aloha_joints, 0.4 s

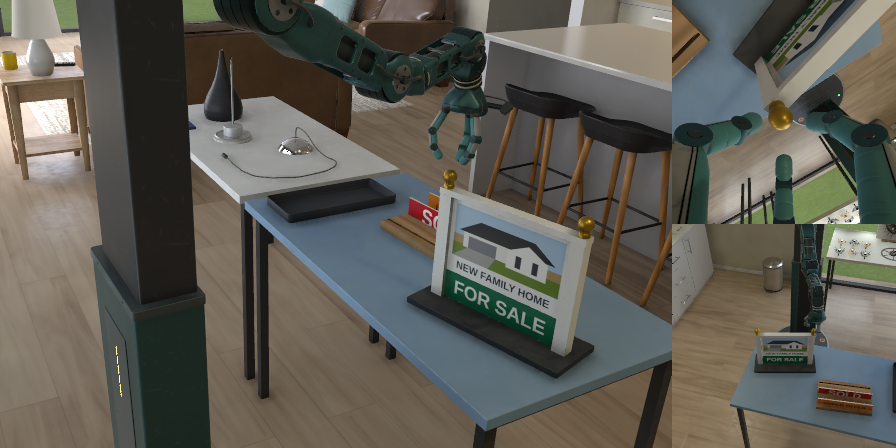R joints -17 56 47 5 -79 170, 627 164 358, -24 -12 -96, -86 -44 27, 49, tips 0 -33 153, 28 16 153, -28 16 153. Torso joints 825. Base. Camera -405 -1027 890, 48 78 -41, 86 -51 3
[-0.289, 0.972, 0.819, 0.080, -1.370, 2.960, 0.33, 0.000, -0.033, 0.153, 0.028, 0.016, 0.153, -0.028, 0.016, 0.153, 0.825, 0.000, 0.000, 0.000]

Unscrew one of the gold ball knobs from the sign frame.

[-0.285, 0.866, 0.899, 0.102, -1.305, 2.921, 0.18, 0.000, -0.020, 0.149, 0.013, 0.007, 0.148, -0.013, 0.007, 0.148, 0.825, 0.000, 0.000, 0.000]
